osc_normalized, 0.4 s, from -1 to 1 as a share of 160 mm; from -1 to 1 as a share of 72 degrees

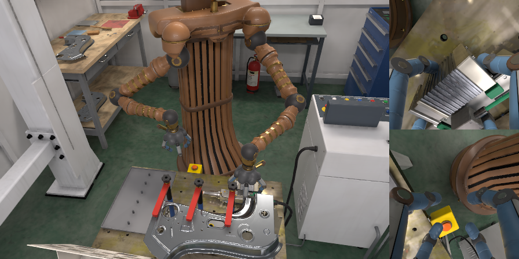R 233 -345 120, -20 13 -97, 16 98 10, 70, tips 0 -45 179, 45 0 179, 0 45 179, -45 0 179. L 629 -109 35, 1 0 -100, 57 82 0, 118, tips 0 68 179, 50 -1 178, 0 -70 179, -77 0 180. Base. Camera 1447 -677 1233, -74 27 -62, 38 92 -5

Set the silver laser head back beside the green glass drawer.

[0.000, 0.001, 0.002, 0.000, 0.000, 0.000, 0.28, 0.000, 0.000, 0.000, 0.000, 0.000, 0.000, 0.000, 0.000, 0.000, 0.000, 0.000, 0.000, -0.001, 0.000, -0.041, 0.005, 0.006, -0.002, -0.24, 0.000, 0.144, 0.027, 0.203, -0.005, 0.080, -0.005, -0.226, 0.052, -0.201, -0.005, 0.026, 0.000, 0.000, 0.000]
